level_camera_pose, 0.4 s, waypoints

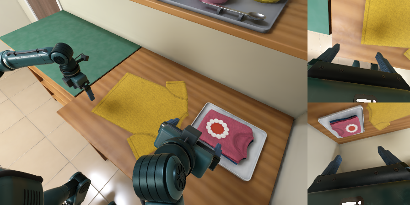R 102 384 178, 47 64 61, -79 0 61, 110. L -330 562 477, 0 100 0, 80 0 -60, 110. Base. Camera 1492, -1 81 59, 100 1 0
R526596294547564561421500561110 L417641369500600500580500440110 B500500500

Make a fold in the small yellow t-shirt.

R524596289547564561421500561110 B519509500
